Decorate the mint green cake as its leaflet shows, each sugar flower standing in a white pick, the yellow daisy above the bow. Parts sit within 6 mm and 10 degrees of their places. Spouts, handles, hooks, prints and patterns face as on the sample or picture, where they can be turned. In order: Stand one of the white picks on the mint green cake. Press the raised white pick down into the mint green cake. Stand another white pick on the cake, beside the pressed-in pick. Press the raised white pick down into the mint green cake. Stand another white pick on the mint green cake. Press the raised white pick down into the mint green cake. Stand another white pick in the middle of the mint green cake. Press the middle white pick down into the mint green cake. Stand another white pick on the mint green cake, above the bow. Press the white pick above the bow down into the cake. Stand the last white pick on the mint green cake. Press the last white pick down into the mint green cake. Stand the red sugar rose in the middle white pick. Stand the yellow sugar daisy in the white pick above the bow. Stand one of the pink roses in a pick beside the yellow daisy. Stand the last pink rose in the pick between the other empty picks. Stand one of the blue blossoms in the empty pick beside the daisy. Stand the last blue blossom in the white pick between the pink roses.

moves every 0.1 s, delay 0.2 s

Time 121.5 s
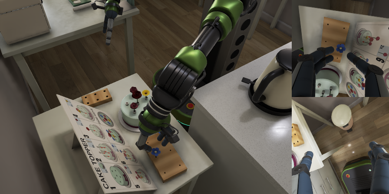C550 R455656470476592469482527595126t500425646i512574647m488574647e534591553 L506656336505600496418502442030t500524646i512477647m488477647e564578419

hold
L502505499t500502500i500497500m500498500
L504512496
L504517495i500498500
L503519497
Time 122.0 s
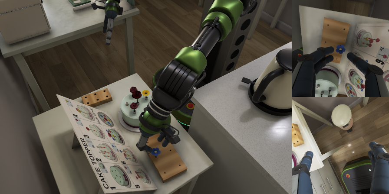C550 R455656470476592469482527595126t500425646i512574647m488574647e534591553 L507657336505600496419502442032t500525646i512476647m488476647e564578418

L502518499
L502515500
L501509501
L501504501
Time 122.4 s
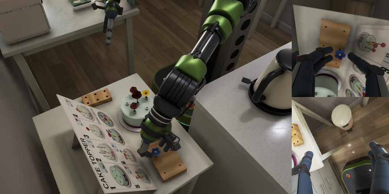C550 R455656470476592469482527595126t500425646i512574647m488574647e534591553 L507663334505600496419502442034t500526646i512475647m488475647e562576415

L500500501500499500500
hold
hold
hold
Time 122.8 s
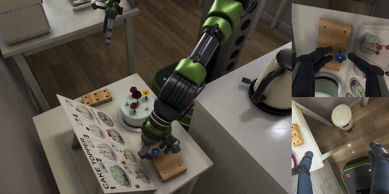C550 R455656470476592469482527595126t500425646i512574647m488574647e534591553 L508665334505600496419502442034t500526646i512475647m488475647e562575414

Lt500494500i500506500m500506500
hold
Lt500494500m500506500
Lm500502500
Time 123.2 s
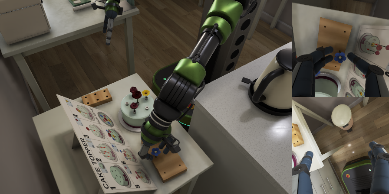C550 R455656470476592469482527595126t500425646i512574647m488574647e534591553 L507665334505600496419502441027t500522646i512478647m488478647e562575414

Lt500497499i500502499m500503499
hold
Lt500497499i500502500m500504499
L501497501i500501500
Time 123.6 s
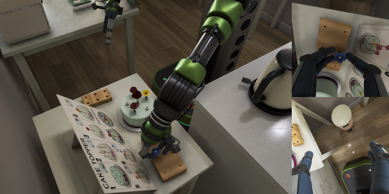C550 R455656470476592469482527595126t500425646i512574647m488574647e534591553 L507665334505600496419502441022t500520646i512481646m488480647e562575414

L501495501
L500494501
hold
L500497501
